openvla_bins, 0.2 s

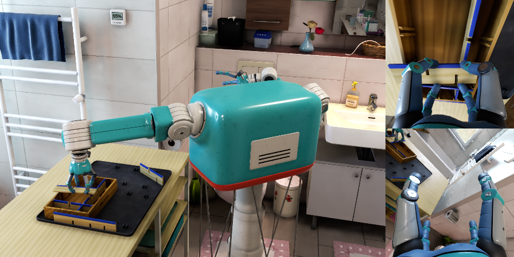R 133 -183 1894, -93 19 30, 21 -38 90, 126, tips 0 -73 123, 72 0 123, 0 72 123, -72 0 123. L -440 235 1676, -2 92 38, 78 -22 58, 57, tips 0 35 123, 36 0 123, 0 -36 123, -36 0 123. Base. Camera 1754, 1 -92 -38

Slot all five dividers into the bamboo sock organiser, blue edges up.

128 128 128 128 128 128 255 128 128 128 128 128 128 128 128 128 128 128 128 128 132 127 128 142 133 86 128 128 128 128 128 128 128 128 128 128 128 128 128 128 128
